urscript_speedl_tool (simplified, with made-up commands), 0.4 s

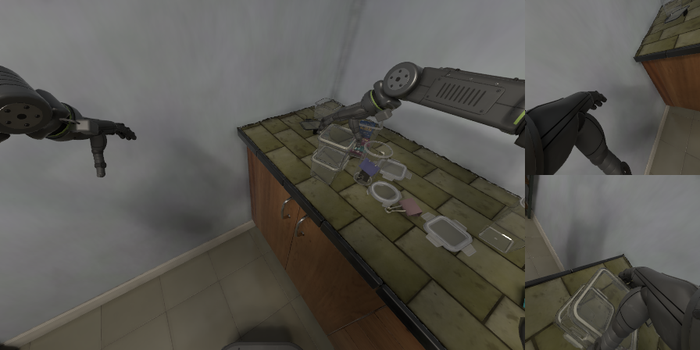R 224 329 482, 0 100 0, -79 0 62, 81, tips 12 -19 98, 18 98 99, 3 97 100, -11 96 99, -24 90 84. L -333 289 351, 0 100 0, 1 0 -100, 81, tips 12 28 93, 18 -106 93, 3 -107 94, -11 -107 91, -25 -101 75. Base. Head 0 45. Camera 482, 0 71 71, 100 0 0

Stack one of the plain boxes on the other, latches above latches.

right: speedl(in_tool([-0.002, 0.004, 0.000, 0.00, -0.01, 0.04]), a=5)
right: rq_move(0)
right: set_thumb([-0.001, -0.003, -0.003])
right: set_index([0.000, 0.003, -0.001])
right: set_middle([0.000, 0.000, 0.000])
right: set_ring([0.003, -0.004, 0.001])
right: set_little([0.000, 0.000, 0.000])
left: speedl(in_tool([0.000, 0.000, 0.000, 0.00, 0.00, 0.00]), a=5)
left: rq_move(0)
left: set_thumb([0.000, 0.000, 0.000])
left: set_index([0.000, 0.000, 0.000])
left: set_middle([0.000, 0.000, 0.000])
left: set_ring([0.000, 0.000, 0.000])
left: set_little([0.000, 0.000, 0.000])
set_base([0.000, 0.000, 0.000])
set_head([0.00, 0.00])
